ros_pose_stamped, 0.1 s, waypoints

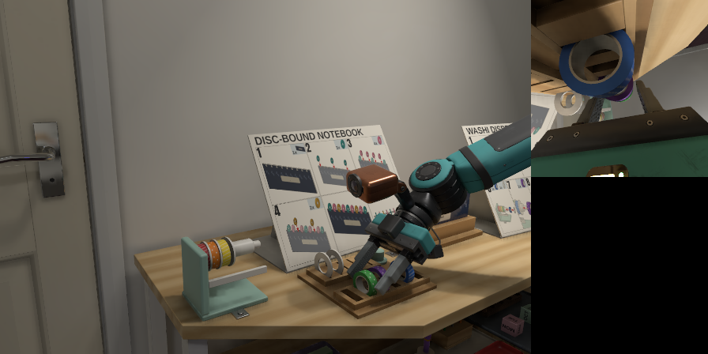R 528 543 40, 7 76 -64, -100 9 1, 57. Base. Camera 116 1070 371, 78 -58 -22, -59 -81 0
pose: {position: {x: 0.5278, y: 0.5427, z: 0.0401}, orientation: {x: -0.610, y: 0.670, z: 0.287, w: 0.311}}
gripper: {position: 0.0572}
base: {forward: 0.0000, left: 0.0000, turn_left: 0.000}

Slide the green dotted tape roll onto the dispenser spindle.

pose: {position: {x: 0.5278, y: 0.5426, z: 0.0406}, orientation: {x: -0.609, y: 0.672, z: 0.282, w: 0.313}}
gripper: {position: 0.0512}
base: {forward: 0.0005, left: -0.0007, turn_left: 0.000}
